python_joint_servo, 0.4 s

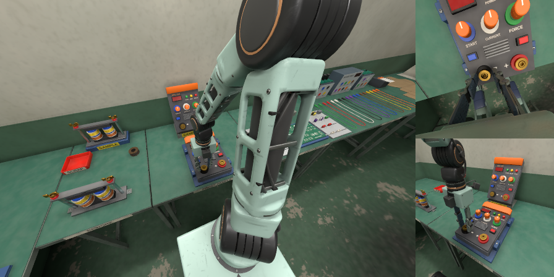R joints 33 16 32 136 -16 32 -165, 351 -20 95, -1 0 -100, -8 -100 0, 41. Torso joints 324. Base. Camera -5 105 681, 64 -26 -72, -37 -93 0
arm.servo_j([0.573, 0.276, 0.552, 2.375, -0.271, 0.554, -2.871])
arm.gripper.move(0.041)
torso.move(0.324)
base.move(0.000, 0.000, 0.000)

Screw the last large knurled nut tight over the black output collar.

arm.servo_j([0.517, 0.267, 0.487, 2.376, -0.229, 0.547, -2.612])
arm.gripper.move(0.022)
